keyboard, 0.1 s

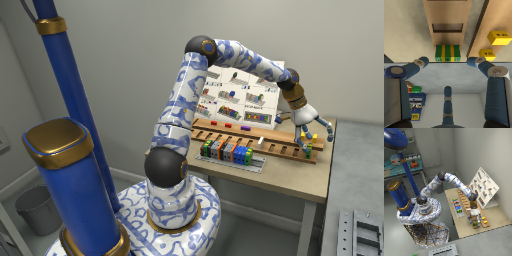R 388 596 841, 40 90 -20, 79 -23 57, 84, tips 0 -50 147, 43 25 147, -43 25 147. Base. Camera 675, -5 51 86, 100 9 0

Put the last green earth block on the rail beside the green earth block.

> f2 x3 thumb 0 2 0 index -2 -2 0 middle 2 -1 0
